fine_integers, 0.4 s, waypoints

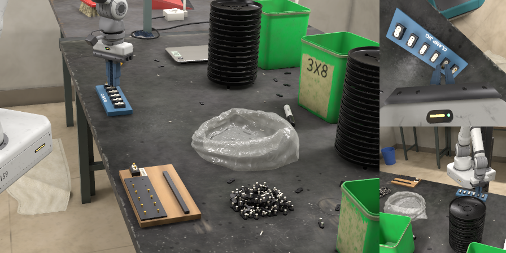R 235 427 806, 0 -1 -100, -98 21 0, 9. Camera 919 -1003 1385, -27 87 -42, 95 31 3
23491,42701,80609,19733,-24358,75,947

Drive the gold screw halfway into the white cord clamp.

23478,42668,80537,28849,-12350,-38,973
